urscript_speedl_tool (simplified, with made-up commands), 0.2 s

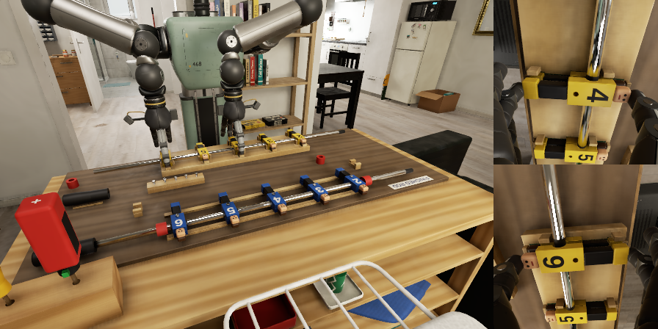R -271 356 763, 2 100 0, -33 0 94, 112, tips 0 -67 145, 23 78 145, 0 62 147, -23 89 140. L -46 358 844, 1 100 1, 34 1 -94, 112, tips 0 67 146, 23 -78 145, 0 -63 148, -23 -84 143. Base. Camera 424, -1 47 88, 100 2 0

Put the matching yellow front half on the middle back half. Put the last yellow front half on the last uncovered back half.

right: speedl(in_tool([-0.003, 0.001, 0.026, 0.00, 0.00, 0.00]), a=5)
right: rq_move(59)
right: set_thumb([0.000, 0.000, 0.000])
right: set_index([0.000, 0.000, 0.000])
right: set_middle([0.000, 0.000, 0.000])
right: set_ring([0.000, 0.000, 0.000])
left: speedl(in_tool([0.000, 0.002, 0.016, 0.00, 0.00, 0.00]), a=5)
left: rq_move(58)
left: set_thumb([0.000, 0.000, 0.000])
left: set_index([0.000, 0.000, 0.000])
left: set_middle([0.000, 0.000, 0.000])
left: set_ring([0.000, 0.000, 0.000])
set_base([0.000, 0.000, 0.00])
